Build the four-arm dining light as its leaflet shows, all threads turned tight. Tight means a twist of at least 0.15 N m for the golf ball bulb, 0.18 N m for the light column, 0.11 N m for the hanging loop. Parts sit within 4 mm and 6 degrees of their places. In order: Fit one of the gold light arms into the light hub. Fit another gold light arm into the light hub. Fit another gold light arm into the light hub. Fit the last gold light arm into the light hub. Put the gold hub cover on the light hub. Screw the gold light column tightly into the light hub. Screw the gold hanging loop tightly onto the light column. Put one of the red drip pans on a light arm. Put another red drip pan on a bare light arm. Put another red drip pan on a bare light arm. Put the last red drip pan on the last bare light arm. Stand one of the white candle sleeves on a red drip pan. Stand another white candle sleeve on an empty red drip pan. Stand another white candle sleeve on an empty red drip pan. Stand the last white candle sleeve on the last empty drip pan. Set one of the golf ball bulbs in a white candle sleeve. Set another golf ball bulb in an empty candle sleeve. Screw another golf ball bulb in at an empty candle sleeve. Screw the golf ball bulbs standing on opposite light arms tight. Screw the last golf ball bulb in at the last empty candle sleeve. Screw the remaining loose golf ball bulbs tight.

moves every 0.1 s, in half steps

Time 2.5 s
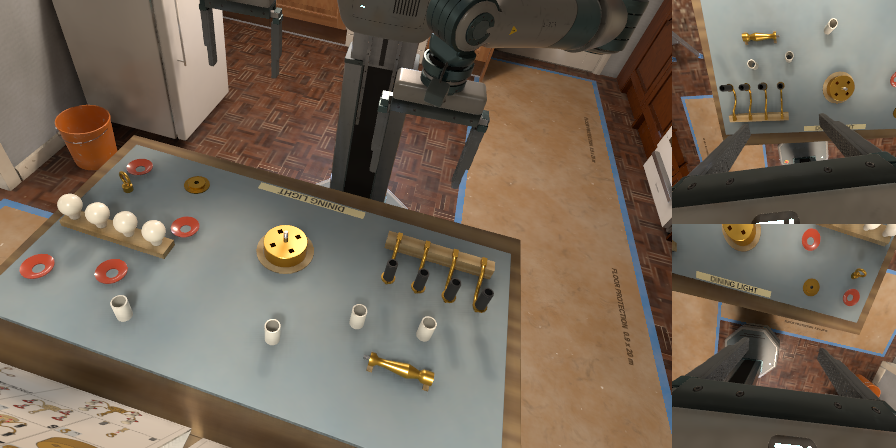C547 R462628478500600500402500519128e392574524 L545623395500600500402500519128e617567440

R503498501 L503498503
B503500499
B510498497
B520496493
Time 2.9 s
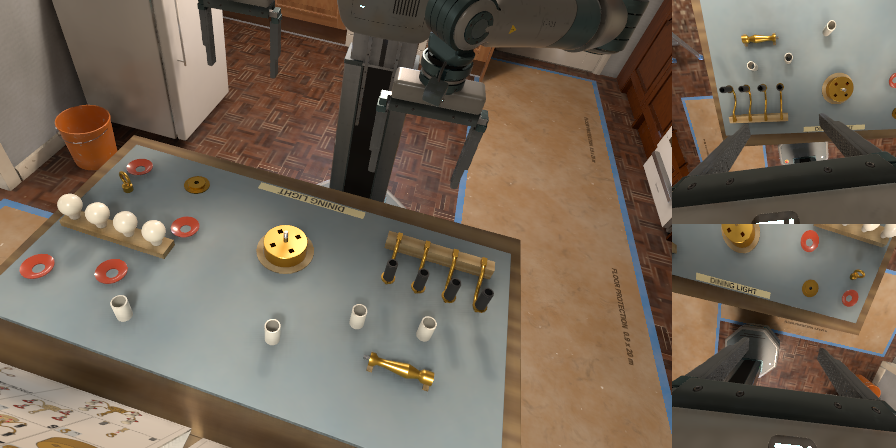C547 R461627477500600500402500520128e391574523 L543623394500600500402500520128e616567438

B529494490
B537493488
B543492486
B547492484
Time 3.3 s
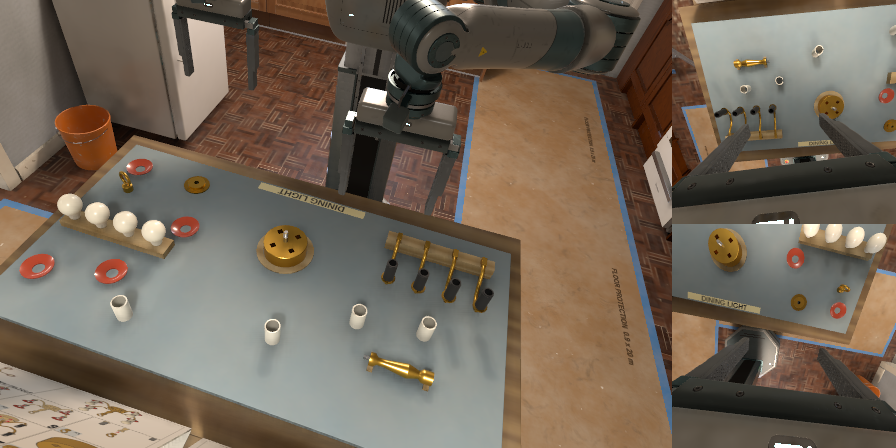C547 R450628464500600500403500524128e383574514 L529624377500600500403500524128e605567421

R502496506 B547491484
B546491485
L502496505 B543492486
B538493487
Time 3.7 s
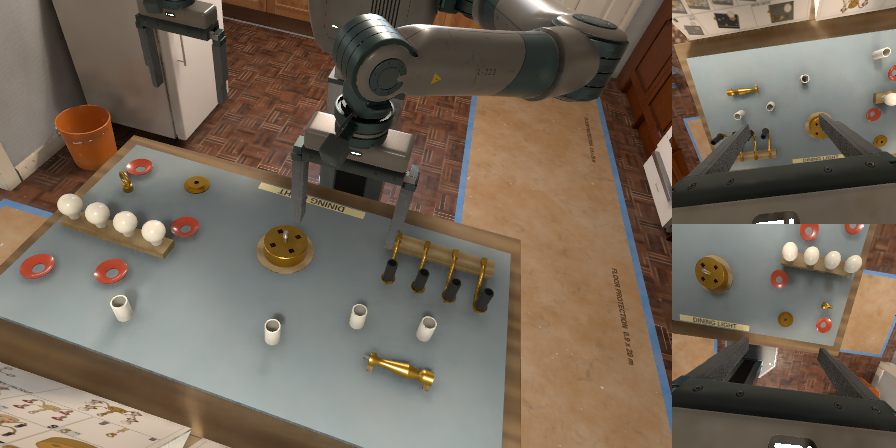C547 R437628450500600500404500528128e373574503 L513623360500600500404500528128e591566400

B530494489
B522496492
B512498496
hold
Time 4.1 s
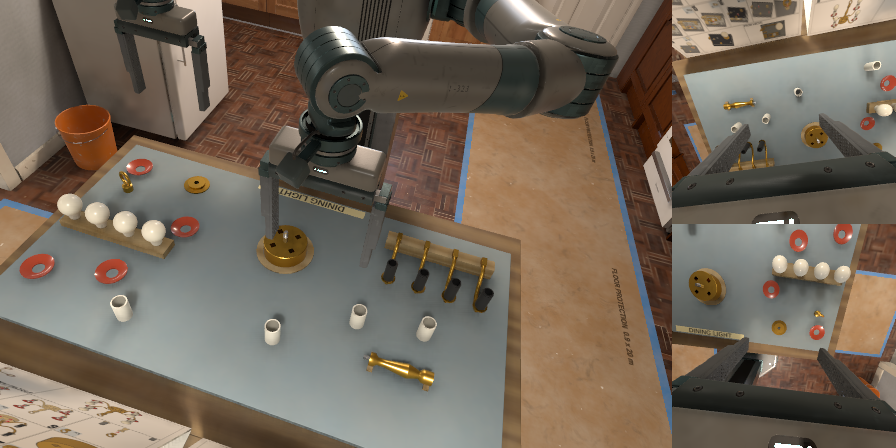C547 R432628444500600500405500530128e367574498 L505624353501600500405500530128e583566389

hold
hold
hold
hold
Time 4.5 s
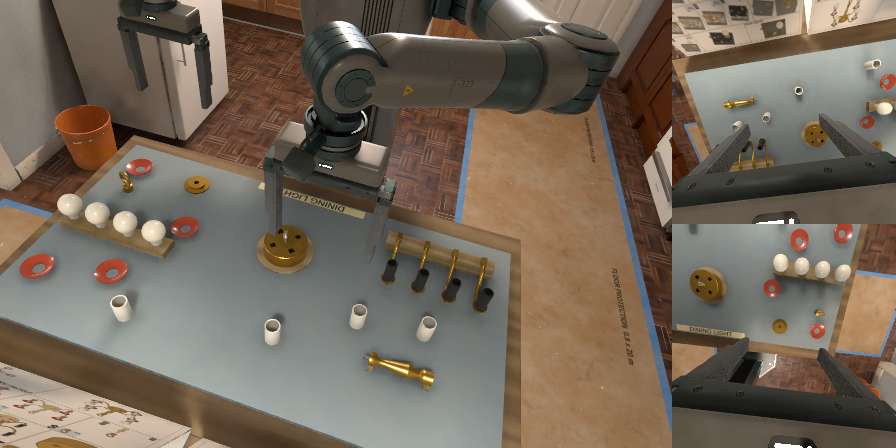C547 R433628445500600500405500530128e367574498 L506623354500600500405500530128e582566390

hold
hold
hold
E501501
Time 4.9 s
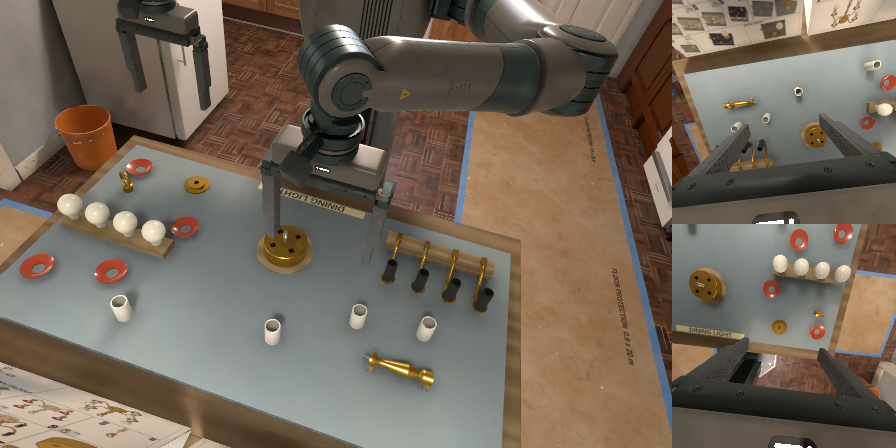C547 R432628445500600500405500530128e367574498 L505623353500600500405500530128e582566390

L504498503 E513508
E532518
E545525
E539522
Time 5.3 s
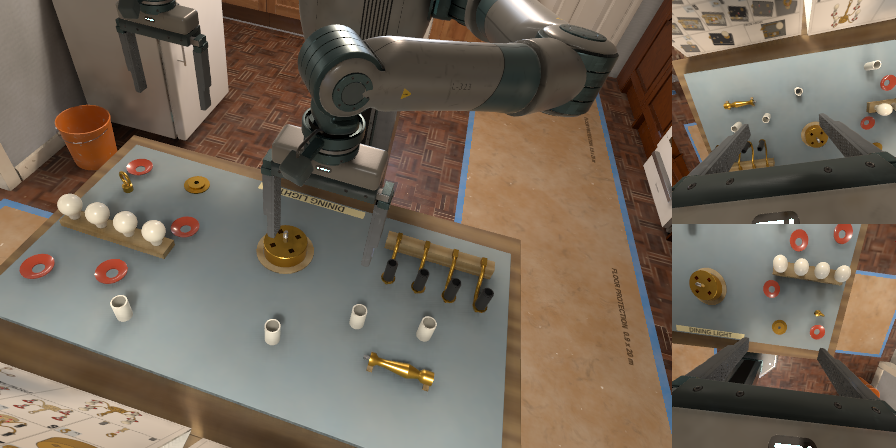C547 R432628445500600500405500530128e367574498 L506623353500600500405500530128e582567390

hold
hold
hold
hold
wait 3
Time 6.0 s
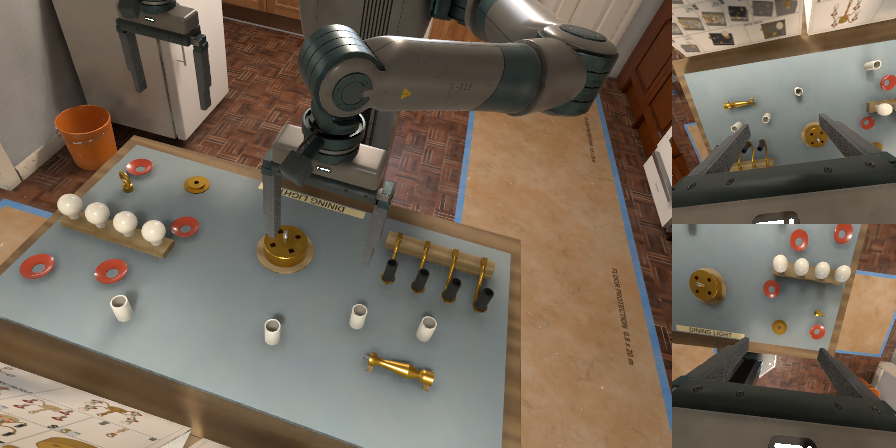C547 R432628445500600500405500530128e367574498 L506623353500600500405500530128e582567390

hold
L502500499498498501500
L501504496497496503500
L501506489493492504500
L502508485490488507500
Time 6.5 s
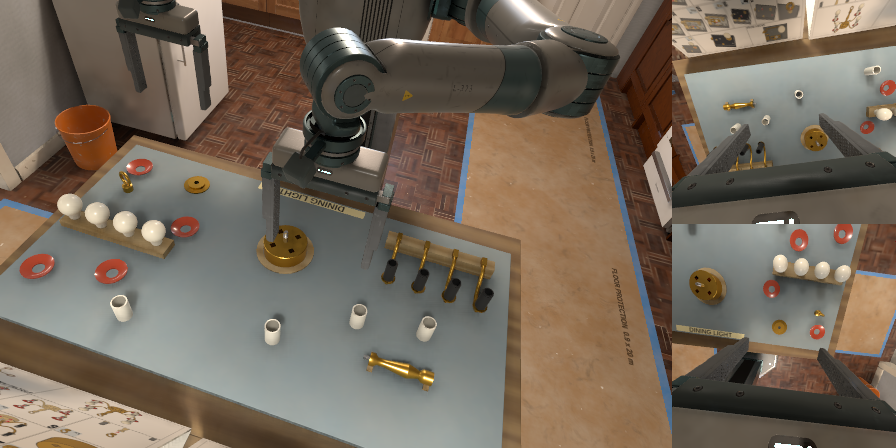C547 R432628445500600500405500530128e367574498 L505624352499600497404499527128e583567390

L501510481488486508500
L499512477484482511500e518508499
L498514473483480513500e523506499
L497514470482478516500e530504502
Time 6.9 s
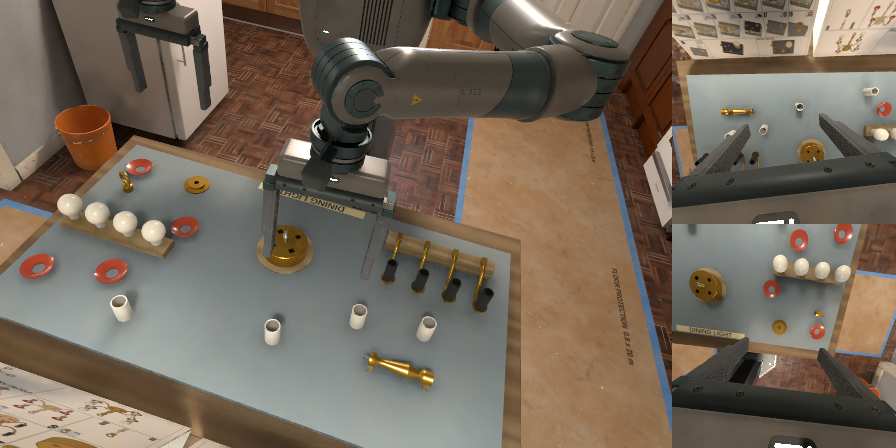C547 R432628445500600500405500530128e367574498 L505627348493599488401495516128e587568389

L495514468481478520500e532506501
L492512467480476525500e540510503
R502498501 L491512469479474529500e542512502
L490510474481474533500e547514503
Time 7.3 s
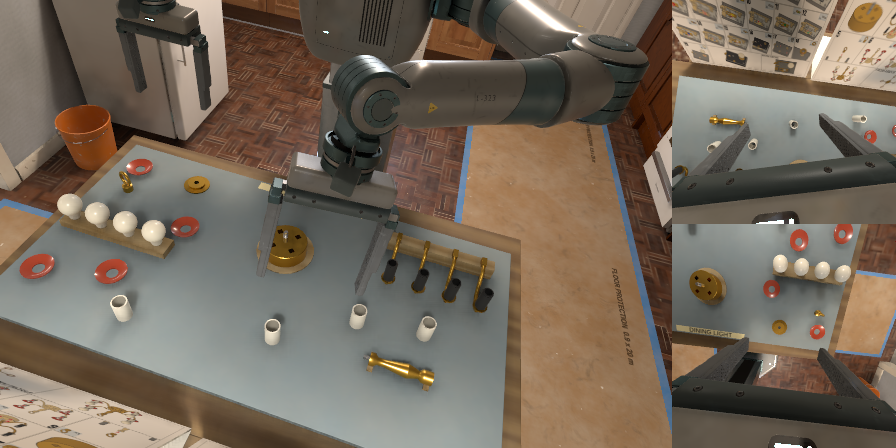C547 R432628445500600500405500530128e367574498 L503630341481595474402481502128e594569390

L487506479482474537500e549516504
L485502484483476541500e554514507
L481498493484480544500e559516509
L480494502485484548500e562520511
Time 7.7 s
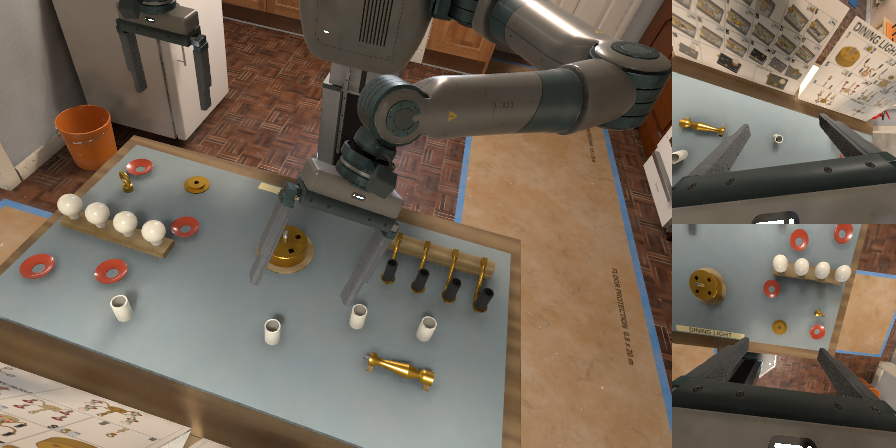C547 R432628445500600500405500530128e367574498 L500630339464584460410457492128e604571391

L481484508486492550500e569520515
L488476510481502549500e572520518
L494464514476512547500e578520523
L500454521471522542500e583524527
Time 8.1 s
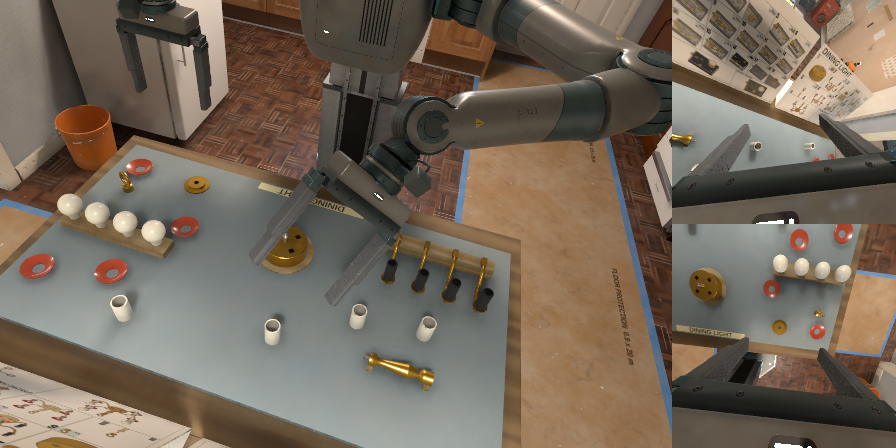C547 R432628445500600500405500530128e367574498 L497626340441565452426432500128e617574394

L506446534463530538500e587522532
L507436546456538534500e584518536
L505424559448546528500e575514536
L499408565437550521500e562510532
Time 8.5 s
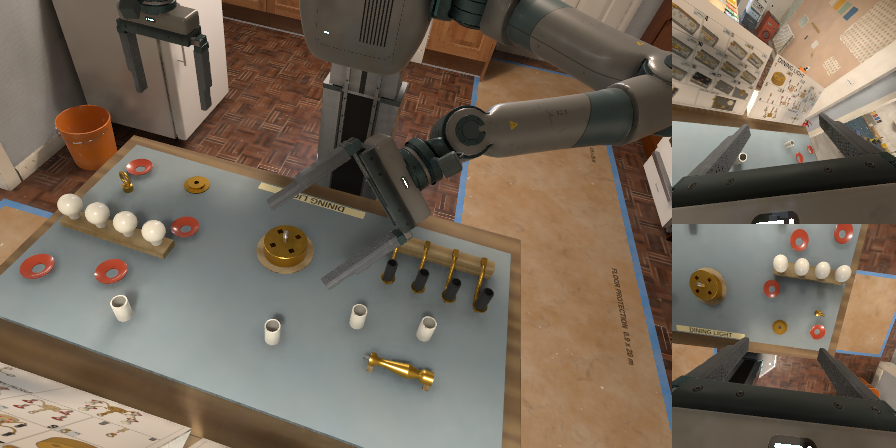C547 R433628445500600500405500530128e367574498 L498614348419537455445424536128e632577401

L488392566425552514500e545504524
L480380565412552507500
L474376568403552504500
L472380581398552501500
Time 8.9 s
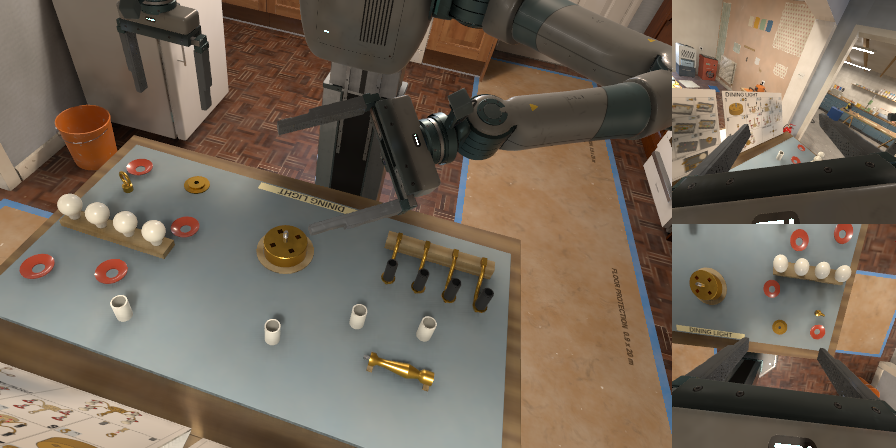C547 R433628445500600500405500530128e367574498 L494593359405513470468456584128e639577404

L472400609398556501500
L475426645404564500500e498494499
L484460676413572495500e495494497
L499496692424576489500e493494496
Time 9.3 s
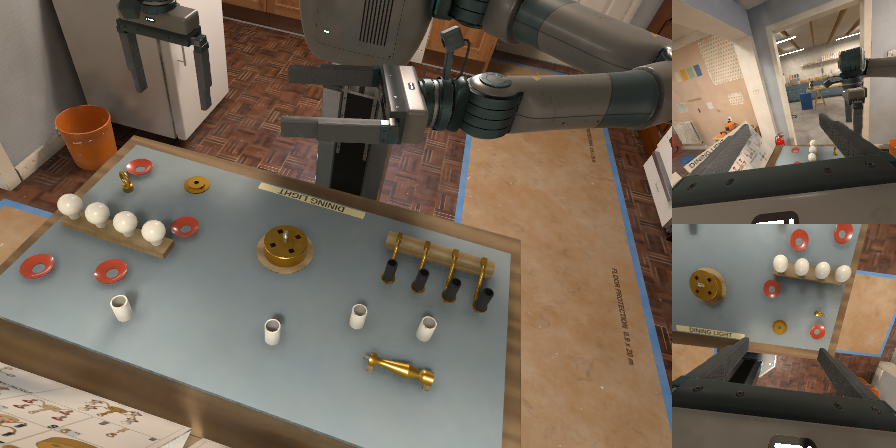C547 R432628445500600500405500530128e367574498 L490582385400506505506512599128e640575405

L515528692431576485500e490494495
L534554678435574480500e488494493
L551572658437570477500e488498493
L567586632440566472500e488498493
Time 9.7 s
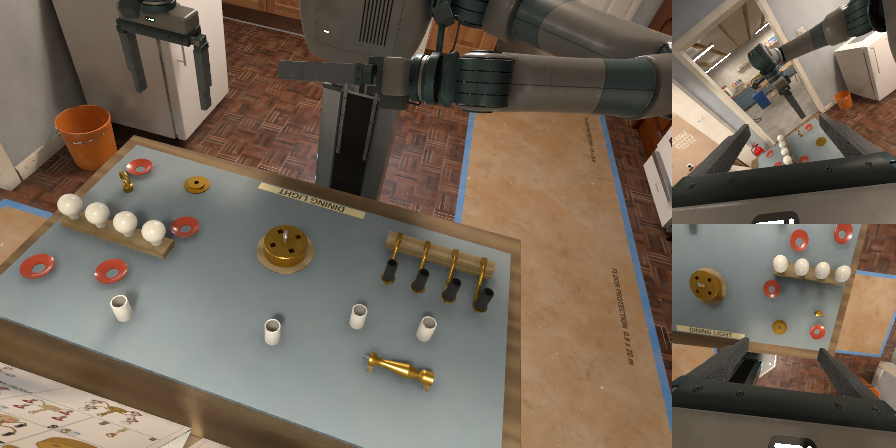C547 R432628445500600500405500530128e367574498 L496591415413528541549546574128e639573404

L580596606441562470500e486494494
L587598576442558467500e488496493
L592598550444554467500e488494493
L593594526446548466500e488496493
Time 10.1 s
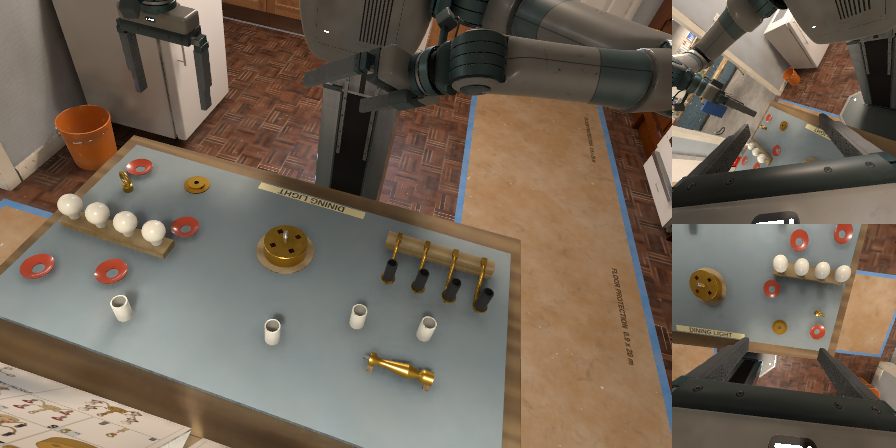C547 R432628445500600500405500530128e367574498 L512609428438559551578553533128e638573404

L593586505448544465500e488492493
L592574487448538465500e490492495
L588564474450534465500e488492493
L583554463452528466500e488496493
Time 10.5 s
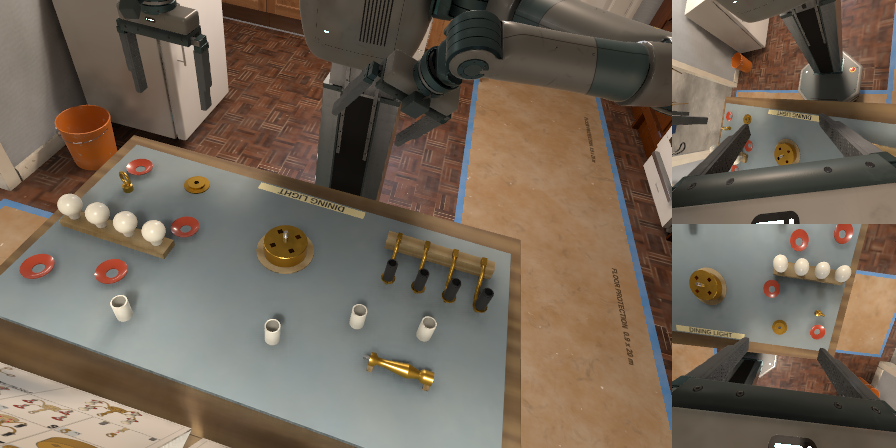C547 R432628445500600500405500530128e367574498 L528622425464584540592540498128e637571404

L579542456457524469500e488494495
L572532454460520470500e494496495
L567522451463516474500e491496497
L559516453465514475500e493494496
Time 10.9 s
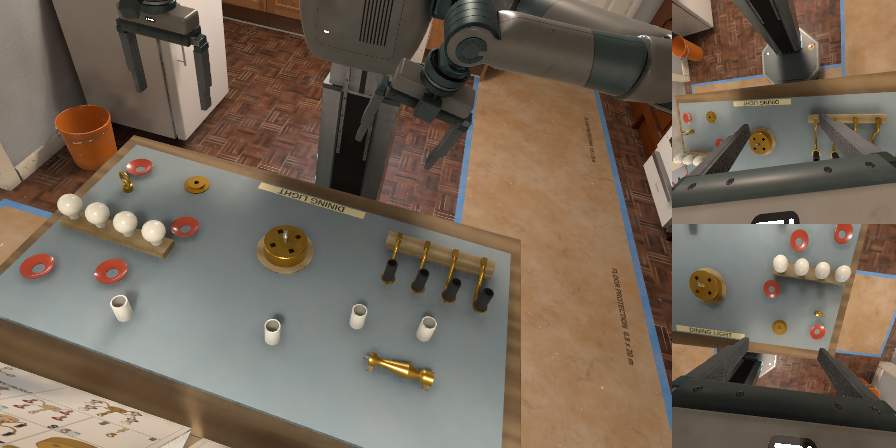C547 R432628445500600500405500530128e367574498 L540628417483596521596521479128e636571403

L551508455470512478500e493494496
L544504460473510481500e491494497
L537500464478506484500e491496497
L531498470481504487500e495498497
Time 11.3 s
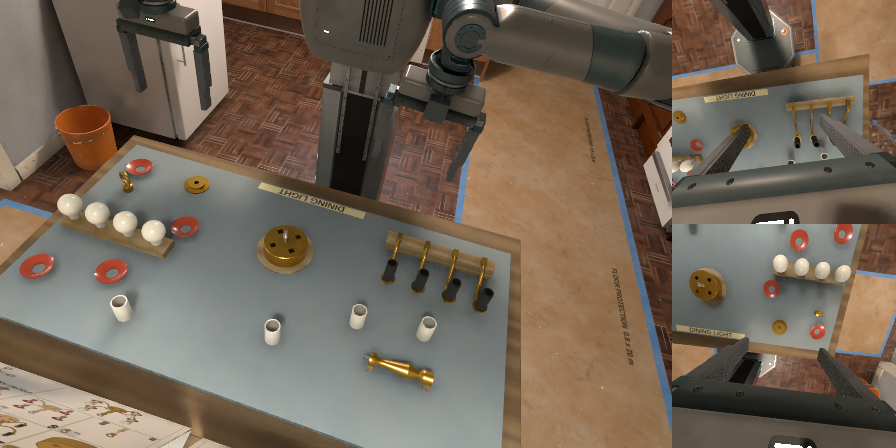C547 R432628445500600500405500530128e367574498 L547629410494600508596507472128e635570403

L525496478486504489500e495500497
L517496487489504493500
L510498493
hold
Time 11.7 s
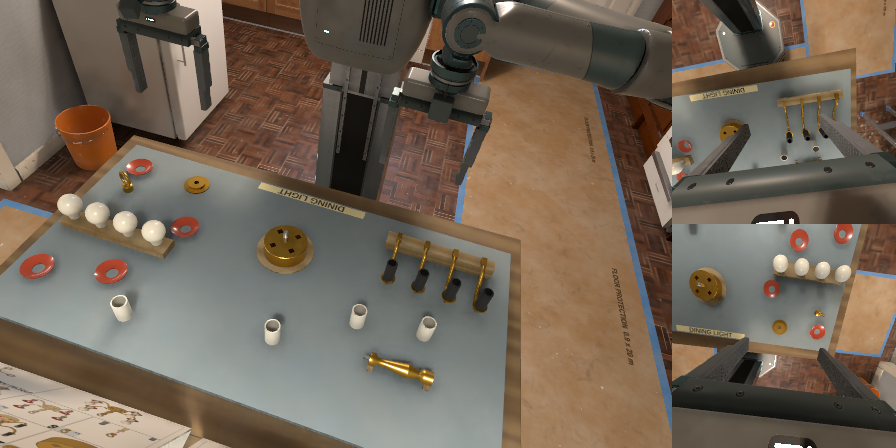C547 R432628445500600500405500530128e367574498 L551629406500600501595501470128e635569403

hold
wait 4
L501496504
hold
hold
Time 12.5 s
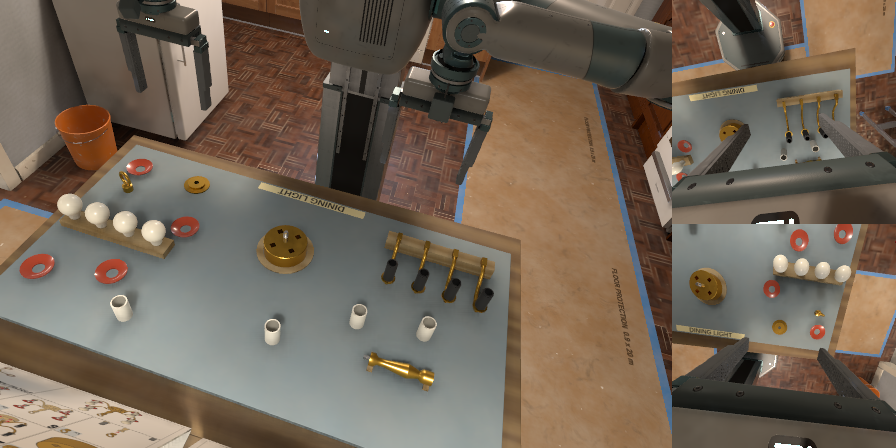C547 R432628445500600500405500530128e367574498 L551629406500600501595500470128e635569403

hold
L501516502498500501460
L501538502498500501460
L501566504499500498460
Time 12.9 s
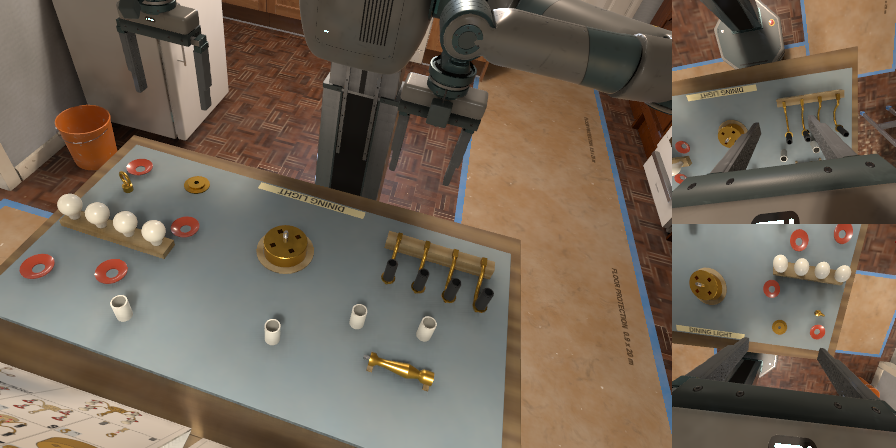C547 R432628445500600500405500530128e367574498 L551631406500600500595500470088e635571403

L503588503499500498460
L501608504500500500460
L501620504500500500479
L503614503e498564499
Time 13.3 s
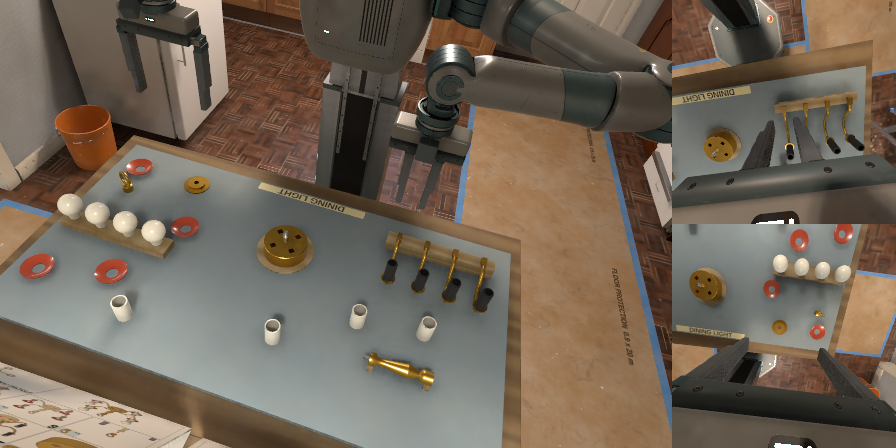C547 R432628445500600500405500530128e367574498 L551649406501600500595500470034e635581402

L502600501498500501500e500550500
L501576502
L501554502
L501528502
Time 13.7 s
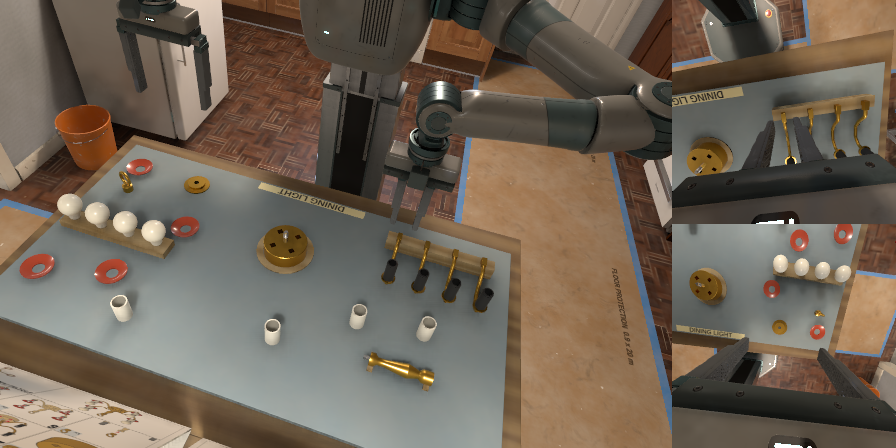C547 R432628445500600500405500530128e367574498 L551665407501600500595499470034e635589402

hold
hold
hold
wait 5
L501512502
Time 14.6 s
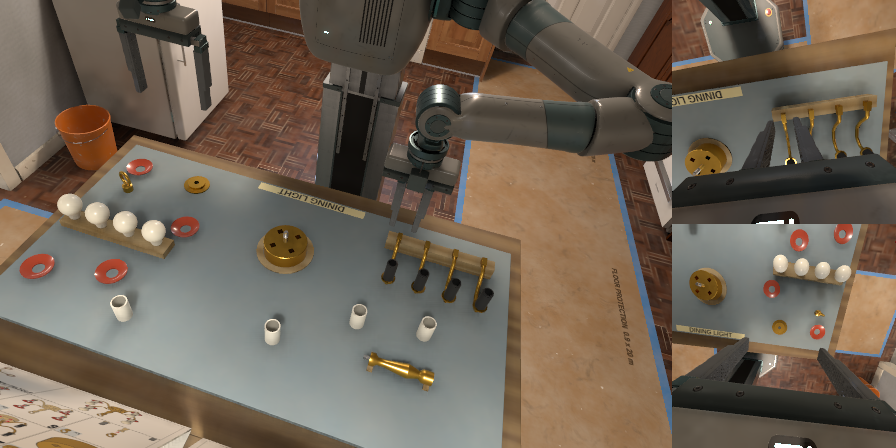C547 R432628445500600500405500530128e367574498 L551666406500600500595500470034e635590402

L501526502
L501540504
L502544501
L502540501
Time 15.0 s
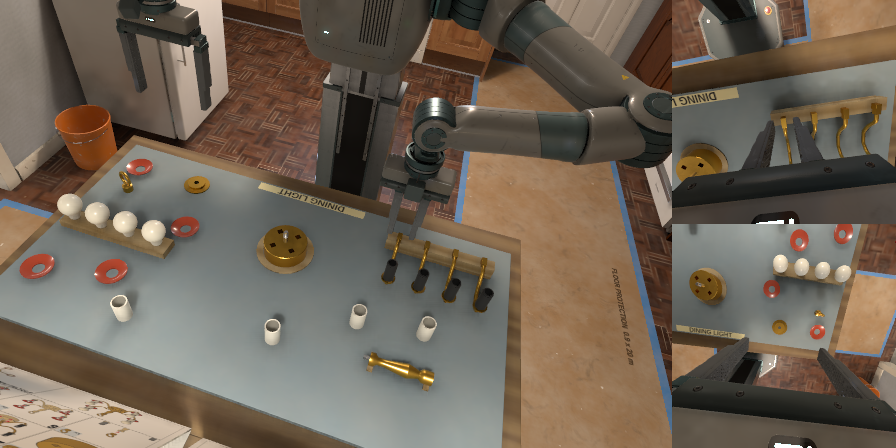C547 R432628445500600500405500530128e367574498 L551672407500600500595500470034e635594402

L501532502
L501520502
hold
hold
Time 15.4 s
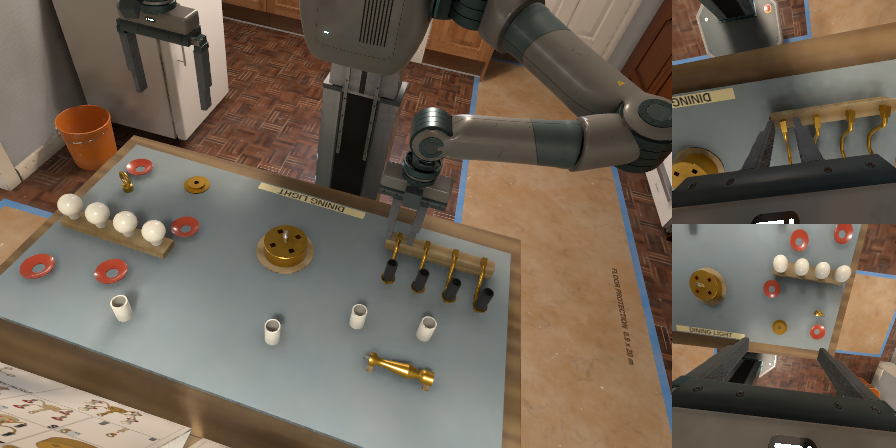C547 R432628445500600500405500530128e367574498 L551677407500600500595500470034e635597402

hold
L501498502500500500466
hold
hold
hold
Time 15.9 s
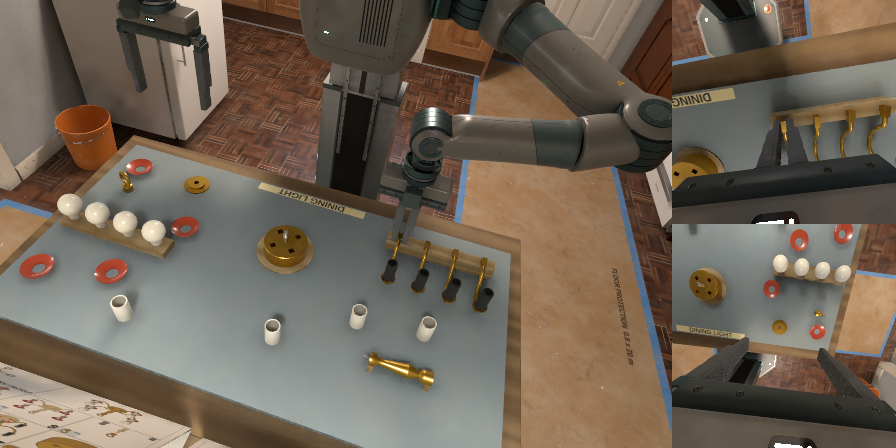C547 R432628445500600500405500530128e367574498 L551677407500600500595500470010e634597402

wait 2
L501494502
L501478502
L501460502
L499450502500504500500
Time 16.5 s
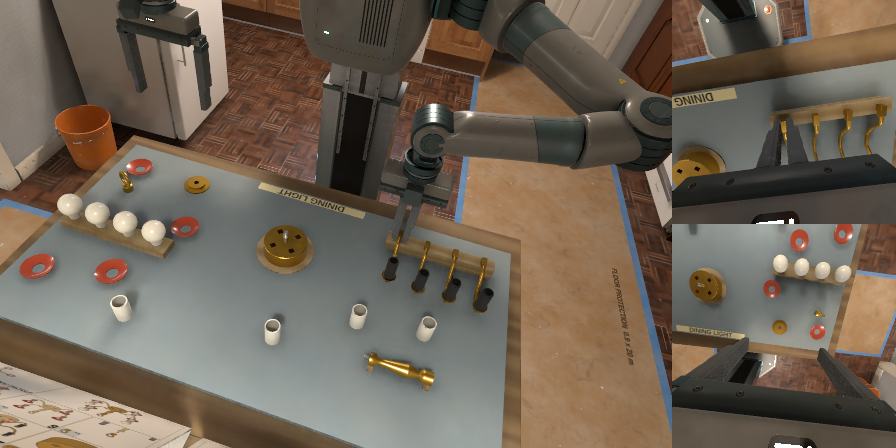C547 R432628445500600500405500530128e367574498 L551674407500600500595500470010e635595402

L496452501501512502500
L484456503501526502500e484470490
L470462503501540502500
L451464502499556502500
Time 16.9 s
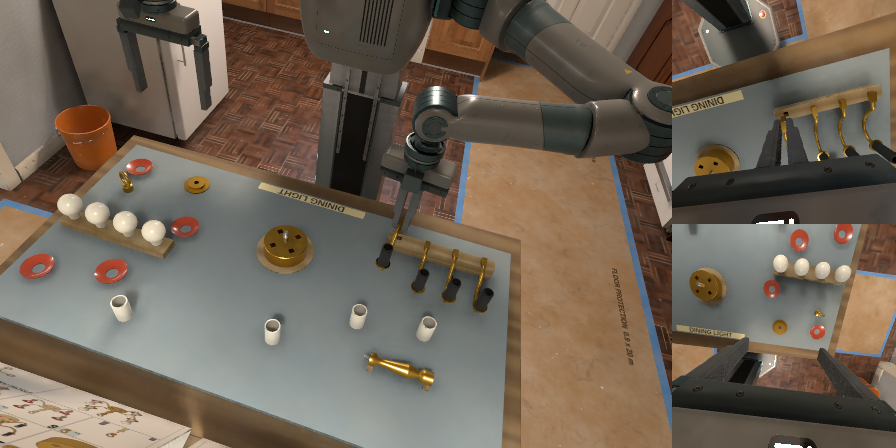C547 R433628445500600500405500530128e367574498 L548666407499600500590501457010e633590401

L438468502499568502500
L430470502499574504500
L426472503499576504500
L424476504499576504500e431488473
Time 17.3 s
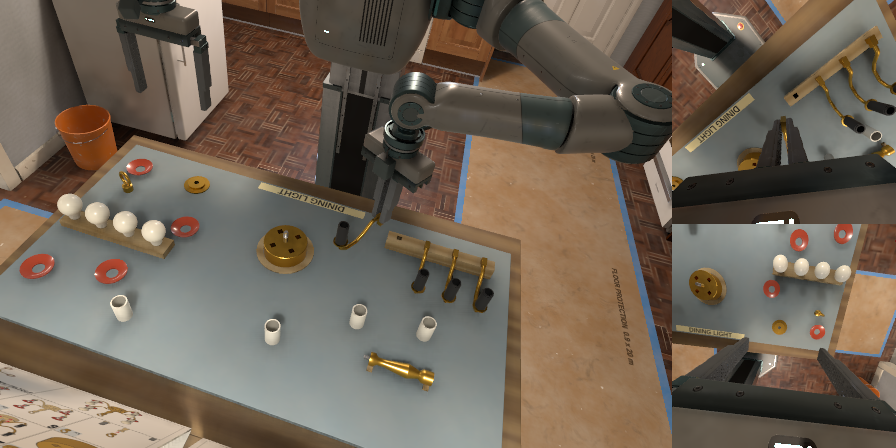C547 R432628445500600500405500530128e367574498 L538662407498600501568502427010e622588396

L424480504499576504500e426484474
L421484503498576507500
L421488503498578507500
L421490503498578507500
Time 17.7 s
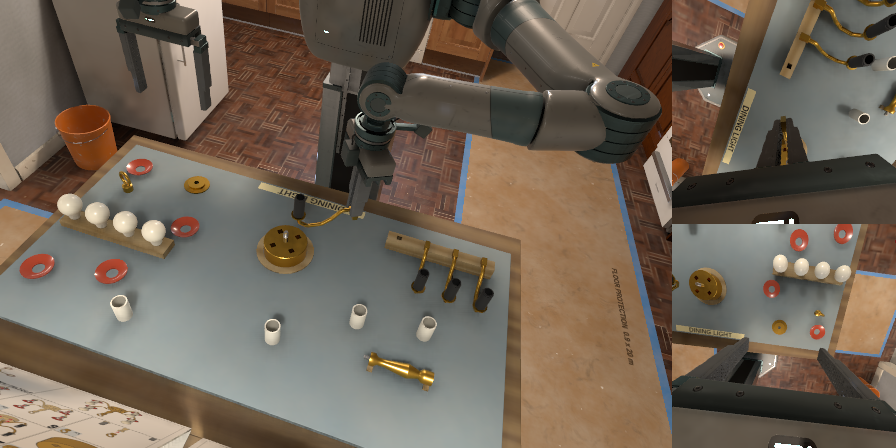C547 R432628445500600500405500530128e367574498 L522658407496600502521503402010e609585392

L421494503497578505500
L421498503495576506500
L421502503496576507500
L421506503496576507500e431506493
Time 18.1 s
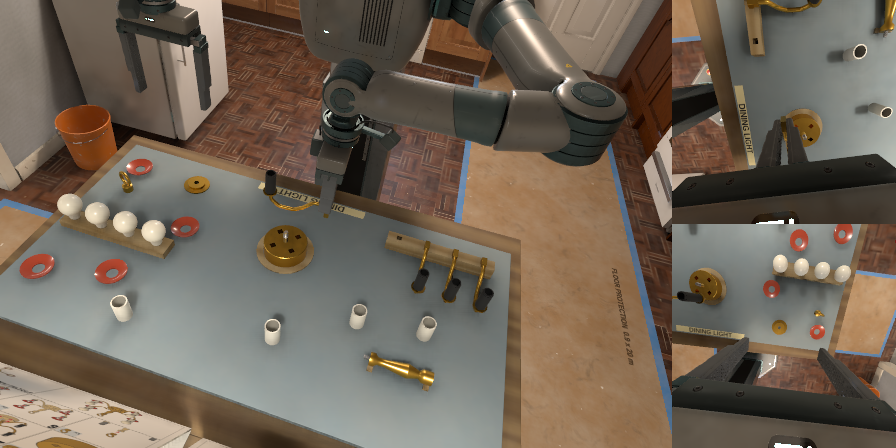C547 R432628445500600500405500530128e367574498 L508658407494600502474501404010e595586389

L424512504496576507500e432508495
L426520503494576508500e430512498
L432530504493576506500
L442532503493568506500
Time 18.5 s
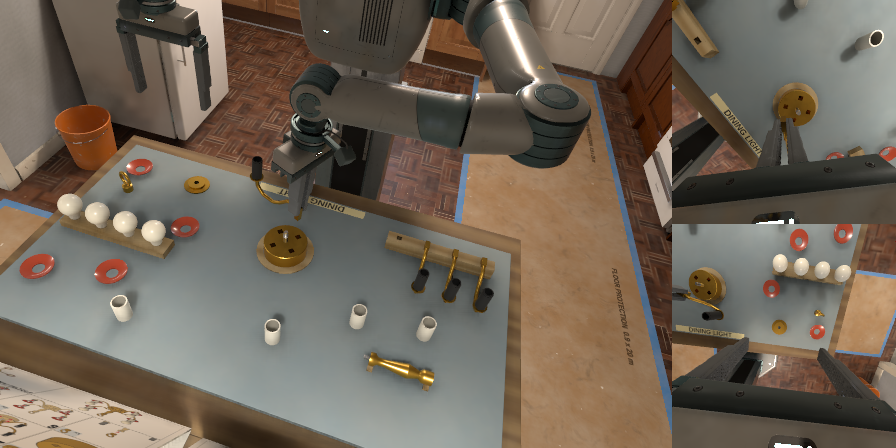C547 R432628445500600500405500530128e367574498 L494662407492600503433497426010e583588388

L457534502495560506500
L471530502497546505500
L482522501497532505500
L492512500499518502500
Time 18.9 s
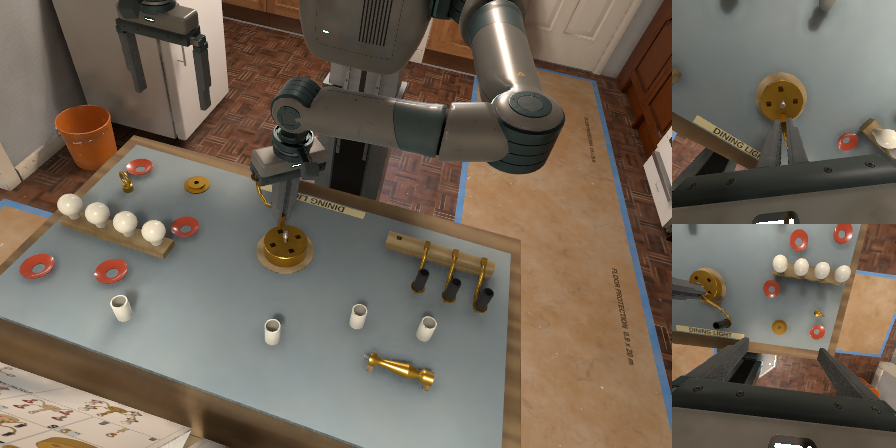C547 R432628445500600500405500530128e367574498 L488668408491600504413494450010e577591389

hold
hold
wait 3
L504498501
hold
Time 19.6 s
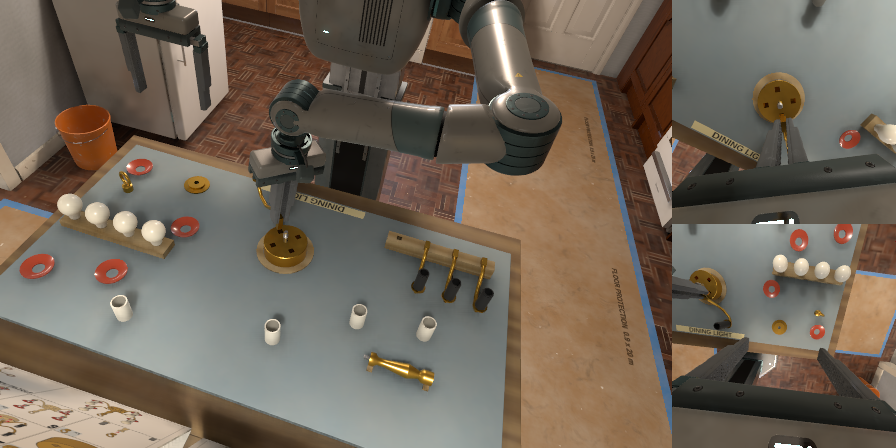C547 R432628445500600500405500530128e367574498 L487668407491599504412493453010e576592389

hold
L505496503
hold
hold
L502498501
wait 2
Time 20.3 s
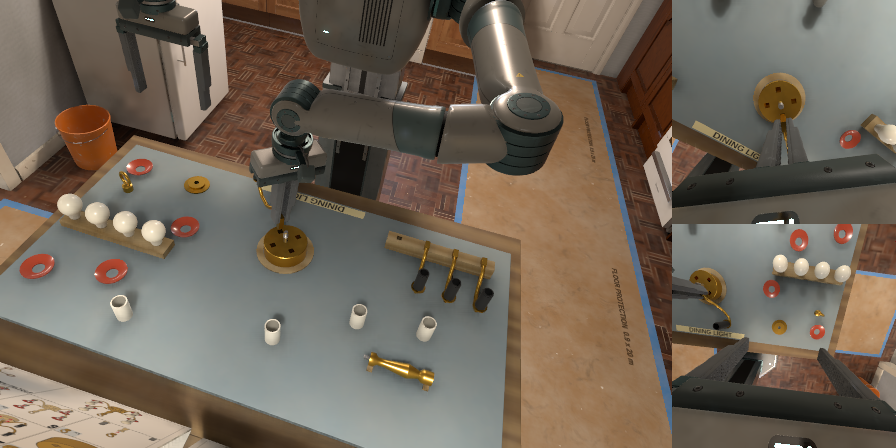C547 R432628445500600500405500530128e367574498 L487668407491599504412493453010e577592389

hold
hold
L502498501501500502500
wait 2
L503500503
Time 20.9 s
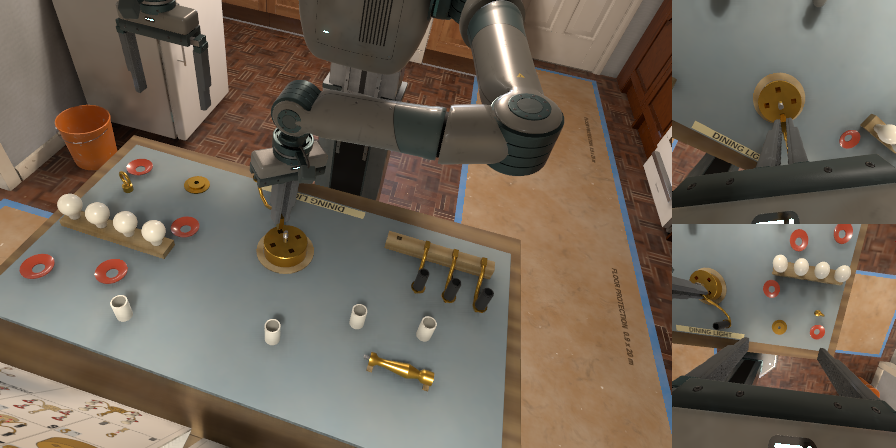C547 R432628445500600500405500530128e367574498 L488668407490599504412493453010e577592389

L503504503
L503508503
L502510501
L502512501
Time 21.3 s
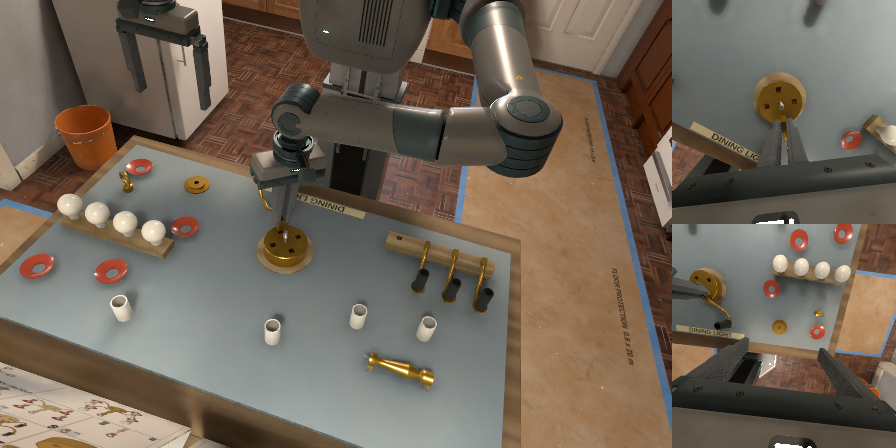C547 R432628445500600500405500530128e367574498 L488670407490599504412493453010e577593389

L502512501
hold
L506502500
L508502500
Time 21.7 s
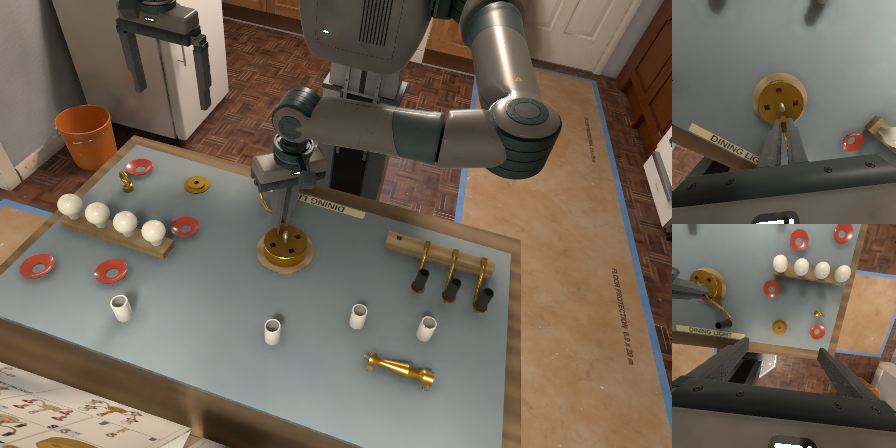C547 R432628445500600500405500530128e367574498 L488671407490599503412493453010e577594389

L508504500
L508502500499500498500
L506504500498500494500
L504506501497500490500
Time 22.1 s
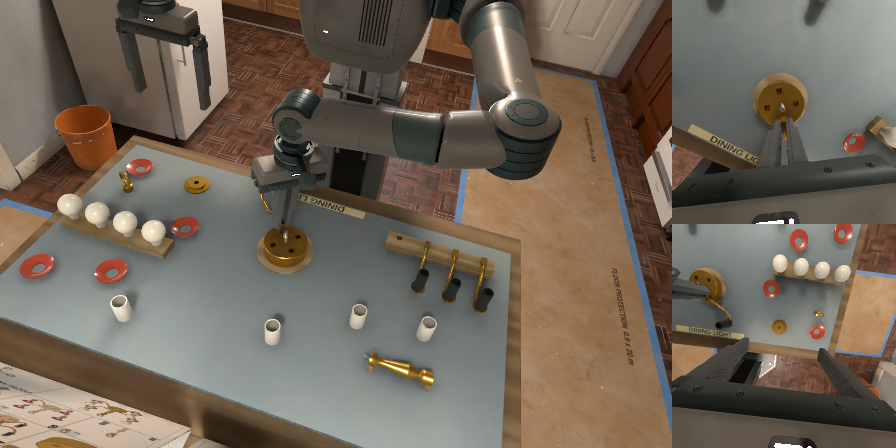C547 R432628445500600500405500530128e367574498 L488672407491600503412493454010e578594389

L502508501496500487500
L501510502496500487500
L501510502497500490500
L501512502498500494500
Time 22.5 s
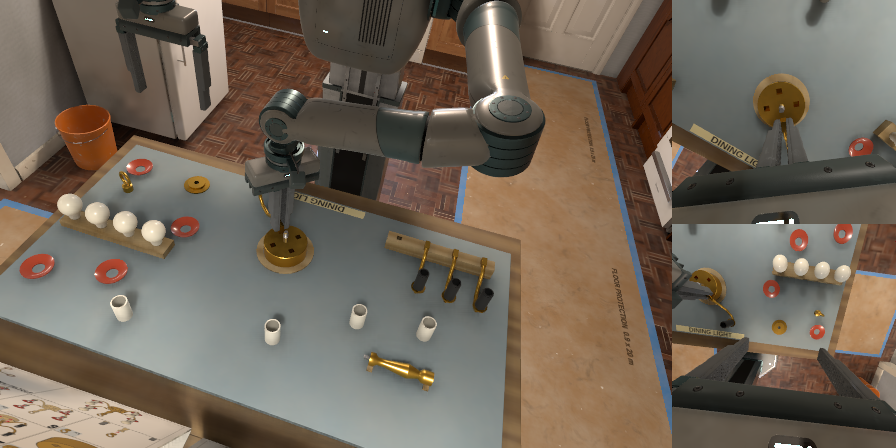C547 R432628445500600500405500530128e367574498 L488675407498600501411499454010e572594390

L502510501499500496500
L502508501
L502508501
L502508501
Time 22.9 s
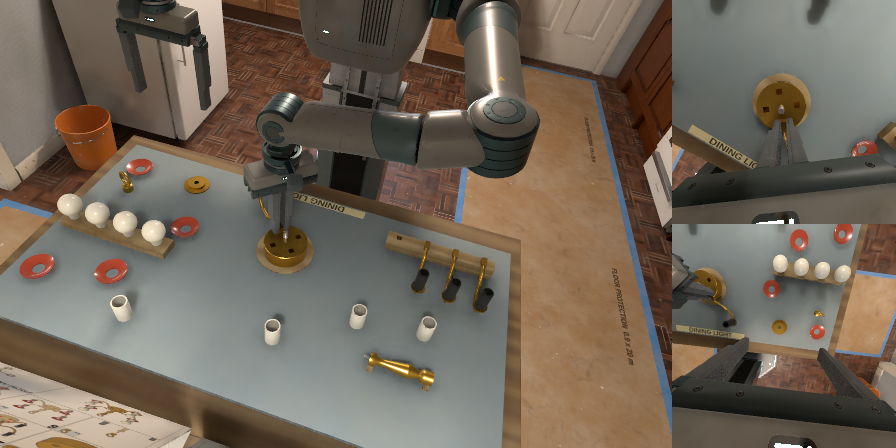C547 R432628445500600500405500530128e367574498 L488676407499600501411500454010e570595390

L502506501
hold
hold
hold
L502500501500500500524
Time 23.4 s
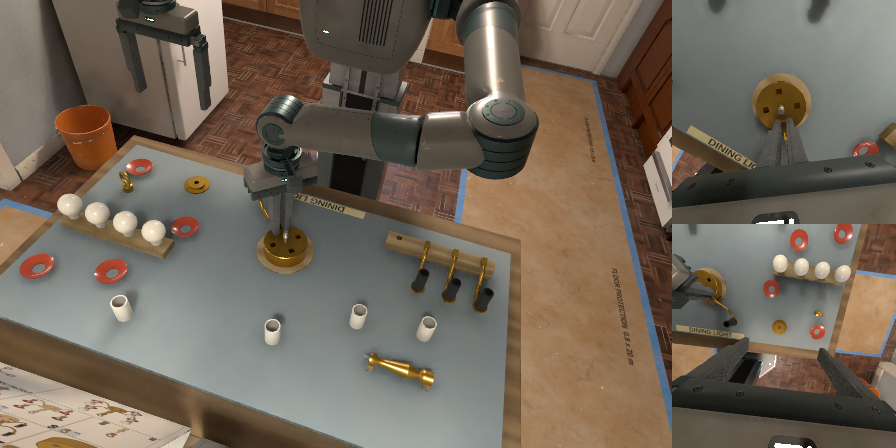C547 R432628445500600500405500530128e367574498 L488677407499600501411500454010e570595390

hold
hold
hold
L503492503
L503476503
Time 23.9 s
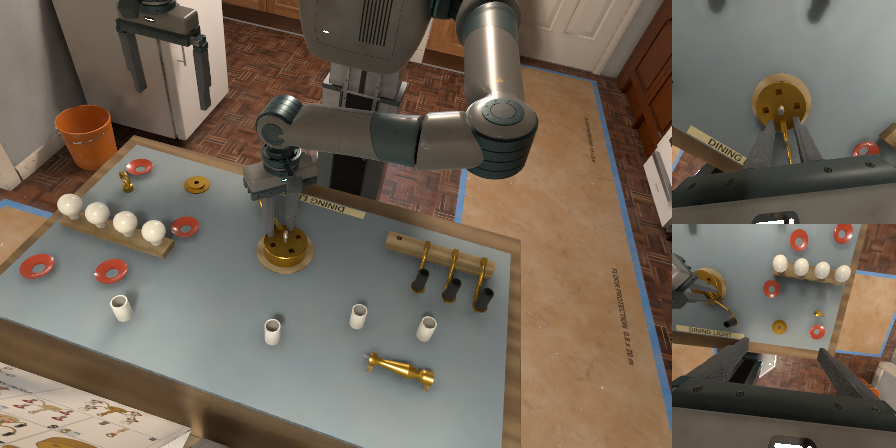C547 R432628445500600500405500530128e367574498 L488677408500600501411500454034e570595390

L509458502500502500500
L523448499500510500500
L548448498500518500500
L580454495500526500500
